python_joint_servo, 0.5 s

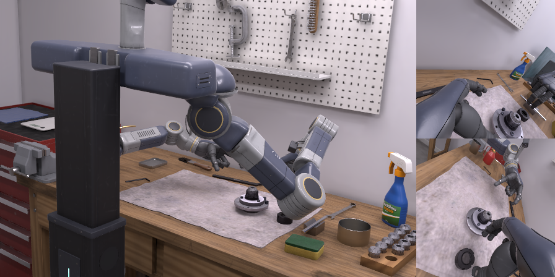R joints 54 52 -62 85 79 -92 -62, 480 -222 106, 1 -4 -100, 16 99 -4, 59, tips 15 10 125, 24 84 125, 7 84 125, -10 40 66, -22 39 60. L joints 44 37 -65 79 91 -54 7, 524 20 117, -27 -84 -47, -95 30 0, 93, tips 15 7 124, 24 -101 125, 7 -101 125, -10 -40 66, -22 -39 59. Torso joints 681. Base. Camera -932 -956 677, 78 57 -26, 60 -80 4
right.servo_j([0.944, 0.916, -1.078, 1.478, 1.376, -1.607, -1.078])
right.gripper.move(0.059)
right.move_thumb(0.015, 0.010, 0.125)
right.move_index(0.024, 0.084, 0.125)
right.move_middle(0.007, 0.084, 0.125)
right.move_ring(-0.010, 0.040, 0.066)
right.move_little(-0.022, 0.039, 0.060)
left.servo_j([0.765, 0.653, -1.138, 1.373, 1.596, -0.942, 0.122])
left.gripper.move(0.093)
left.move_thumb(0.015, 0.007, 0.124)
left.move_index(0.024, -0.101, 0.125)
left.move_middle(0.007, -0.101, 0.125)
left.move_ring(-0.010, -0.040, 0.066)
left.move_little(-0.022, -0.039, 0.059)
torso.move(0.681)
base.move(0.000, 0.000, 0.000)

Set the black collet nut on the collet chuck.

right.servo_j([0.913, 0.896, -1.093, 1.327, 1.419, -1.632, -1.330])
right.move_thumb(0.015, 0.009, 0.125)
right.move_little(-0.021, 0.039, 0.060)
left.servo_j([0.766, 0.652, -1.138, 1.374, 1.596, -0.942, 0.122])
left.move_little(-0.021, -0.039, 0.059)
